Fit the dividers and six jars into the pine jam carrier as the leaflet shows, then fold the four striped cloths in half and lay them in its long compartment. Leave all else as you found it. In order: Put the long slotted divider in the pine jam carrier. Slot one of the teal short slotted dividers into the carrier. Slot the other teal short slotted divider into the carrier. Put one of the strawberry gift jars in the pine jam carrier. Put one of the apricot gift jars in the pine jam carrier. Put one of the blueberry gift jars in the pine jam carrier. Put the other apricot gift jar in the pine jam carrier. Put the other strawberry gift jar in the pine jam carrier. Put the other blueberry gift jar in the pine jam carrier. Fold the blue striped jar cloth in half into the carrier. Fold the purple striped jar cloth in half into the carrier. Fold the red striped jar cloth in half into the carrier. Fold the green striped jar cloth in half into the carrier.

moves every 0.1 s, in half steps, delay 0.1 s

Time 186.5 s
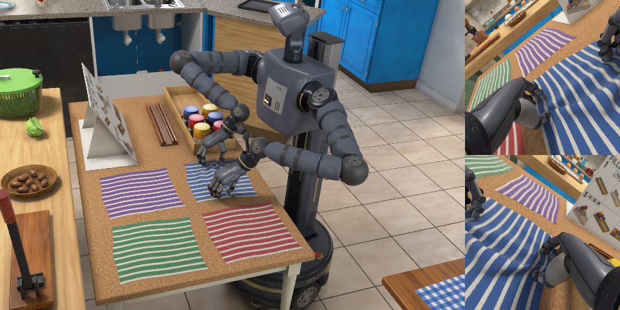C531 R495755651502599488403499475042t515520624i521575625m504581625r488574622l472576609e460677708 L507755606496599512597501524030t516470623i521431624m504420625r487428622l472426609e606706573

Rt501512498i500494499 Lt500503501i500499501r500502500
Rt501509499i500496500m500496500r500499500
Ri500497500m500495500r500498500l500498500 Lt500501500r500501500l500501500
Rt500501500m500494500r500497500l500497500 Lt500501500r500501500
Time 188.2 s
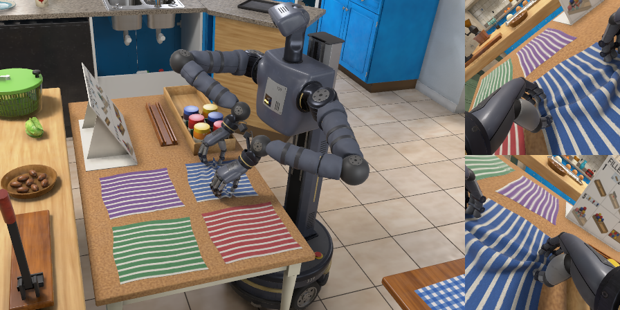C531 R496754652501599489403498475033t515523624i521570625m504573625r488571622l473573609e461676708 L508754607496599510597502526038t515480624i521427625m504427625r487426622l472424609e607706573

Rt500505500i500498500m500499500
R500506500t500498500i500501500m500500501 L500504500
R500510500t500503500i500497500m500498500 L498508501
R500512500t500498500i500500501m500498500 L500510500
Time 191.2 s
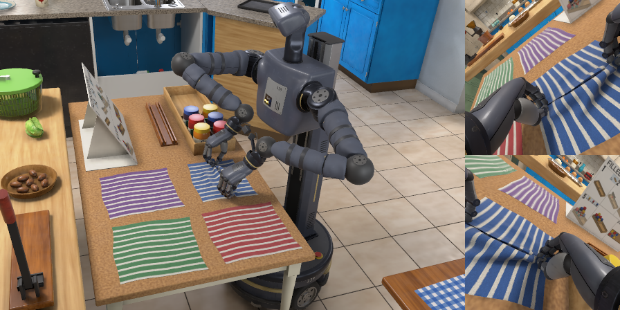C531 R498756652499599489403496474000t517546620i522560625m504559624r488557621l472559610e462677705 L511755608494599509596504527000t516457621i521443624m504442624r487445622l472443609e611706573

Rt500502500i499493498r500499500 Lt500499500
Rt500501500l500499500 Lt500500501i500502500r500501500
Rt499500500i499494498r500499500 Lt500501501l500501500
Rt500505498i499492497m500497499r500499500l500499500 Lt500502501i500501500
R502502499t501509497i500491497 Lt499502501m500502500r500501500l500502500
R502500499 Lt499503501i500499500
Rm501497499 Lt500503501i500499501r500501500
R500498500t501509496i499490497m501496499r500499500l500499500 Lm500501501l501499500
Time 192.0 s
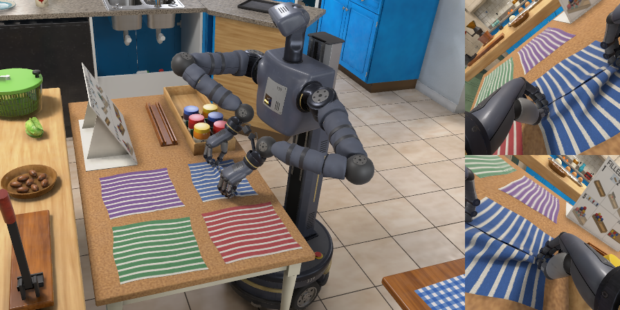C531 R499755652499599489403497474000t516545621i522559625m504558624r488555621l472557609e462677705 L511755608494599509596504527003t515461623i521444624m504442625r487447622l472445609e611705573

Lt500504500i500498500m500499500r500497500l500496500
Lt500505501i500496500m500497500r500492500l500493500
Rt501510496r500499500l500499500 Lt500506501i500495500l499492500
Rm500496499 Lm500497501r500494500l500494500
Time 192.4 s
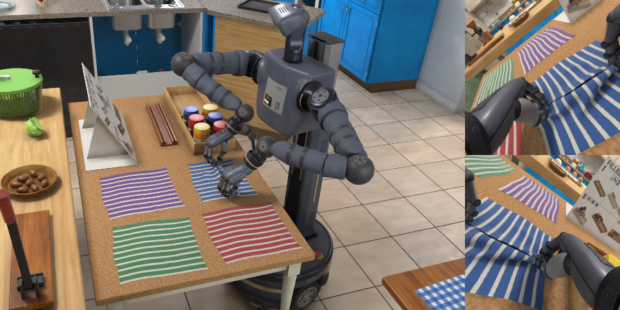C531 R499755652499599489403497474000t516545621i521558625m505557624r488554621l472556609e462677705 L512755608494599509596503527008t515464624i521441625m504441624r487442622l472440609e611705573

Rt501511496i499490496 Lt499506501m500497501
Rr500499500 L500502500t499509501i500497500m500493501r500496500l501496500
R500500500i499489496l500499500 Lt499510501
Lt499510501m499493501
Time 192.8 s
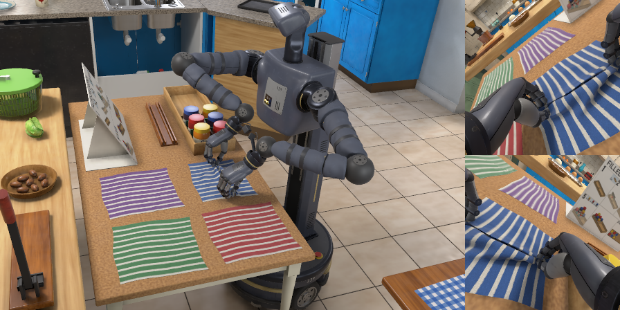C531 R499755652499599489403497474000t516545622i521558625m504557625r488553621l472556609e462677705 L512755608494599509596503527015t515467624i521437625m504437625r487436622l472434609e611705573

Rt501511495r500499500
R500498500 Lt500510501i500497500m500494501r500497500l500498500
Lt500510501
R500496500 Lt500512501i500496500m500492501r500496500l500496500
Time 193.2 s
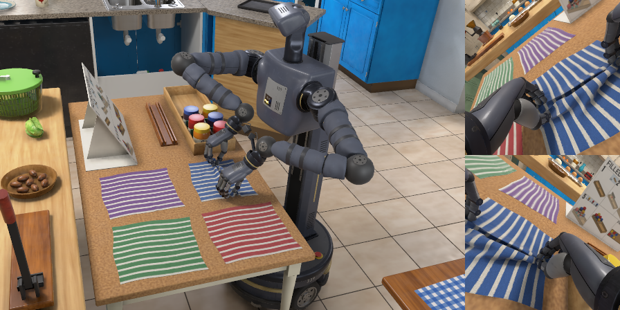C531 R499755652500599489403497474000t516545622i521558625m504557625r488553621l472555609e462677705 L512755608494599509596503527024t515472624i521434625m504432625r487434622l473432609e611705573

R502492499 Lt500511501
R500490497 Lt500513501i500495501m500492501r500496500l500495500
R500490497
R499488498e504486499 Lt500513500i500495500m500493500r500495500l500495500
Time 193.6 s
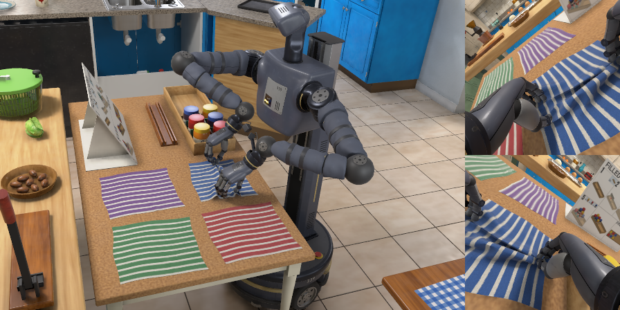C531 R499753652500599489403497474000t516545622i521558625m504557624r488552621l472555609e462676705 L511755608494599509596503527037t515479624i521429626m504425626r487429622l473427609e611705573

R499486498
R502486499 Lt500512500i500496500m500494500r500495500l500495500
R502486499
R500486497 Lt500512500i500496500m500495500r500496500l500496500
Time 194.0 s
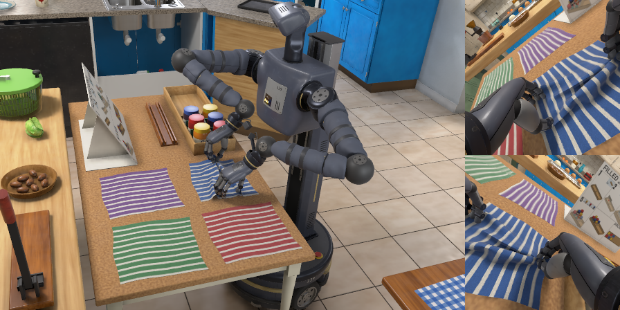C531 R499750652500599489403497474000t516545622i521558625m504557624r488552621l472555609e462674705 L511755608494599509596503527048t515485624i521425626m504420625r487424622l472421610e611705573

R500488497
R499488498 Lt500513500i500495500m500497500r500495500l500496500
R500490500 Lt499511499m500501500
R502492499 Lt499513499i500495500m500499500r500495500l500495500
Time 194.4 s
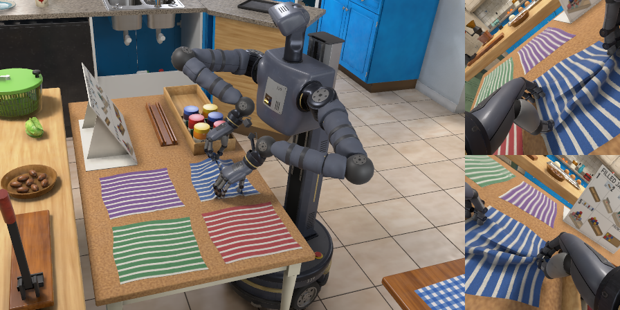C531 R499748651499599489403497474000t516545622i521558625m504557624r488552621l472555609e462672706 L511755608494599509596503527058t515491624i521420626m504415625r487419622l472417610e611705573

R502494499 Lm500499500
Lt500511499i500495500m500496500r500496500l500496499
Lt500508499i500497500m500496500
Lt500507499m500495500l500498500
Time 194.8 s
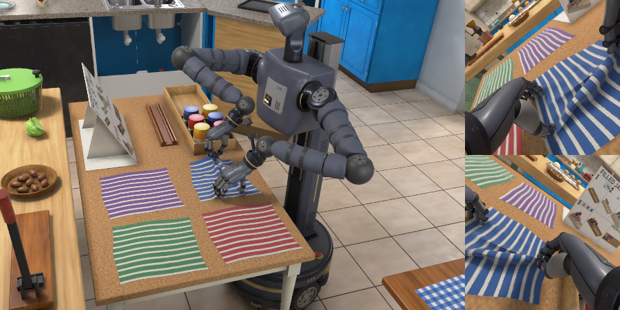C531 R499747651499599489403497474000t516545622i521558625m504557624r488552621l472555609e462672706 L511755608494599509596503527068t515498624i521414626m504415625r487414622l472412609e611705573

Lt500499501i500501500m500501500r500505500l500505500
Lt500491501i500504500m500505500r500507500l500507500
Lt501483501i500508500m500507500
Lt501481500i500508500
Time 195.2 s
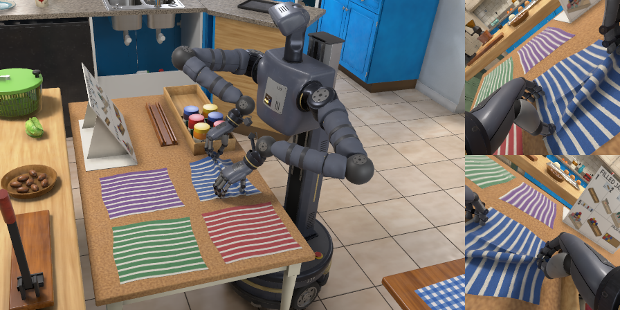C531 R499747651499599489403497474000t516545622i521558625m504557624r488552621l472555609e462672706 L512755608495599509596503527065t515496624i521416626m504416625r487419622l472417609e611705573

R499500498 Lt501485500m500505500r500503500l500503500
Lt500490499m500505499r500505500l500505500
R496502498 Lt500494499i500502499m500505499r500506500l500507500
Lm500504500r500506500l500506500
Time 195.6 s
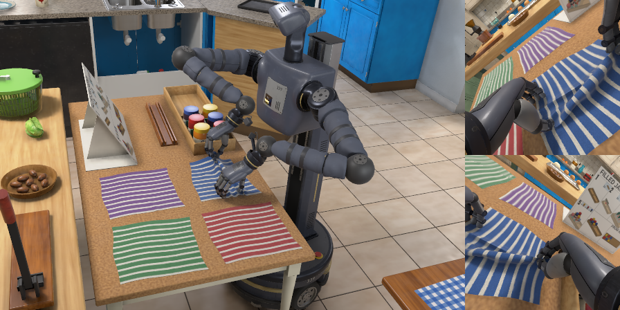C531 R499747651499599489403497474000t516545622i521558625m504557624r488552621l472555609e462672706 L512755608495599509596502527051t515488624i521423626m504422625r487423622l472422609e611705573

Lt500496500i500501500m500503501
R499500498 Lr500503500l501502500
Lt500497500l501502500
Lt500495500i500501500m500502500r500502500
Lt500491500i500503500m500503500
Lt500489499i500504499l500501500
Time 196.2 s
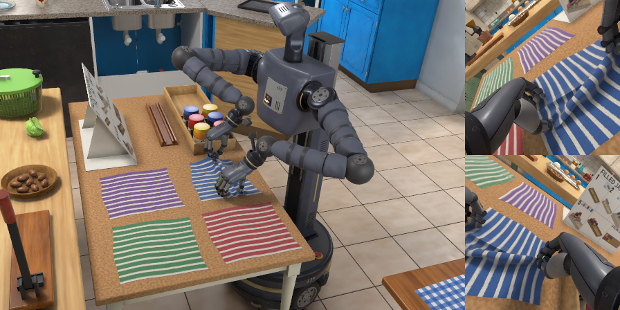C531 R498747651499599489403497474000t516545622i521558625m504557624r488552621l472555609e462672706 L512755608495599509596503527049t515489624i521425625m504425625r487429622l473427609e611705573

Lt500484498i500506499m500504499r500501500
Lt501483498i500506499m500505499r500502500l500502500
Li500505500m500506499r500503500l500503500
Lt500497500m500506500r500504500l500505500
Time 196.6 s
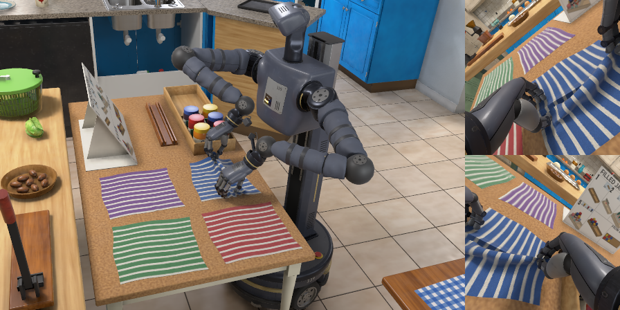C531 R498747651500599489403497474000t516545622i521558625m504557624r488552621l472555609e462672706 L512755608494599509596503527031t516475623i521431624m504428625r487431622l473429609e611705573

Lt499502501r500504500l500505500
Ll500503500
Lt500504501i500498501m500501500r500498500l500498500
Lt500505501i500495501m500498500r500493500l500493500
